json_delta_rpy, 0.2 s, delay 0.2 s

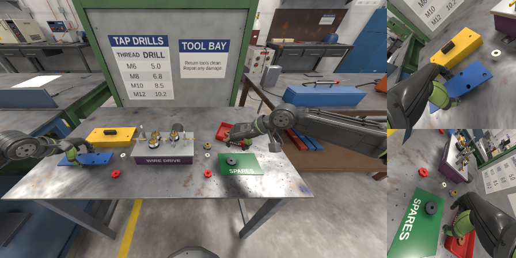R 486 -182 900, 19 -9 -98, 32 95 -3, 30, tips 15 16 124, 15 78 125, 6 44 74, -10 40 66, -22 40 59. L 449 456 870, 1 -1 -100, -100 -2 -1, 52, tips 16 -13 124, 23 -80 126, 6 -80 126, -10 -43 56, -22 -41 51. Base. Head 0 40. Camera 107 1 1318, 77 0 -64, 0 -100 0

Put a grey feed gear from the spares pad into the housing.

{"right": {"position": {"x": -12.7, "y": 7.0, "z": -0.8}, "rotation": {"roll": 1.6, "pitch": 3.3, "yaw": 2.2}}, "left": {"grip": 0.39}}
